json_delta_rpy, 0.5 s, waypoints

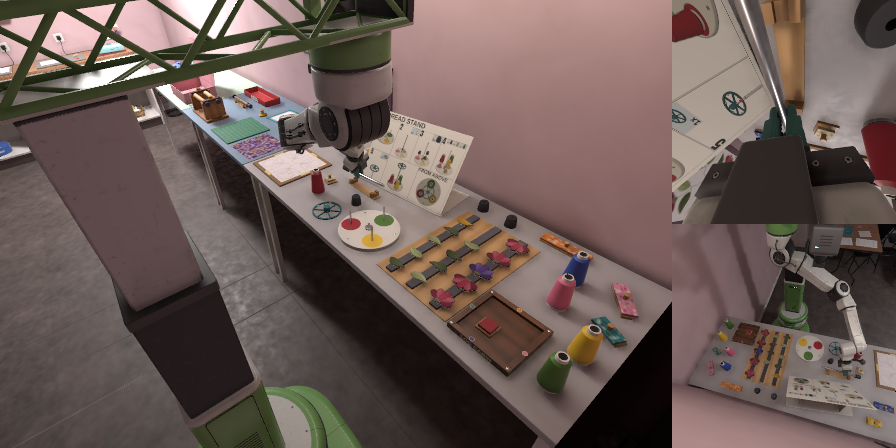R 716 522 70, 33 33 -89, -93 -3 -35, 11. Base. Camera -71 -559 851, 41 68 -61, 82 -57 -8

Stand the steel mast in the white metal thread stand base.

{"arm": {"position": {"x": -18.2, "y": -118.5, "z": 50.7}, "rotation": {"roll": -33.1, "pitch": 3.7, "yaw": -6.4}, "grip": 0.00}, "base": {"forward": 0.2, "left": -0.2, "turn_left": 0.0}}
